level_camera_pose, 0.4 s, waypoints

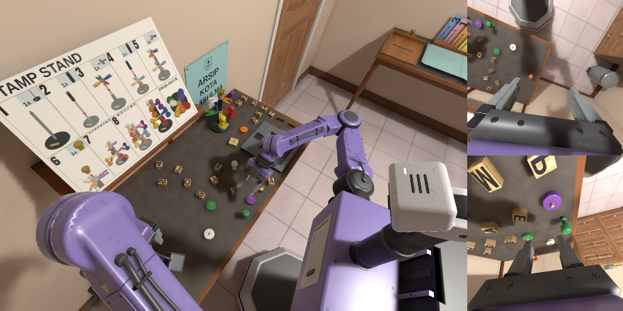R 107 812 422, -42 78 -45, 73 0 -68, 48. L -141 477 85, 0 100 0, -41 0 -91, 94. Base. Camera 1673, 6 81 58, 100 -8 0
R527703355458578455573500432048 L465619271500600500459500409094 B500500500

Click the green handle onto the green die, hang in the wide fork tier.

R531708343476575439593500464048
